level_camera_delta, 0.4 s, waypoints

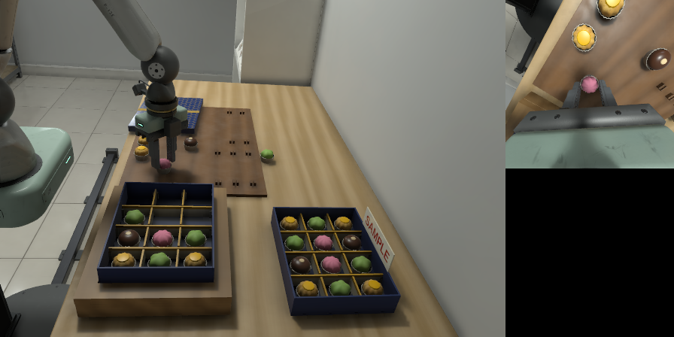R -167 488 803, 0 100 0, 64 0 77, 35. Base. Camera 528, 4 52 85, 100 -8 0

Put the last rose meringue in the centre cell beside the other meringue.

R500494500500500499496 B500500500
